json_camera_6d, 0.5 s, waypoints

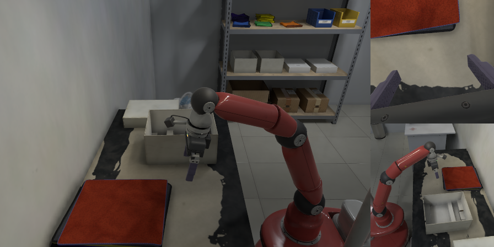R 10 129 862, -19 85 49, -6 -51 86, 110. Camera 1453, -1 -86 -51
{"arm": {"position": [0.010, 0.129, 0.862], "rotation": [-0.979, -0.139, -0.149, -0.059, -0.507, 0.860], "gripper": 0.110}}

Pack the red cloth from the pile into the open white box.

{"arm": {"position": [-0.028, 0.151, 0.822], "rotation": [-0.960, -0.183, -0.212, -0.093, -0.505, 0.858], "gripper": 0.110}}
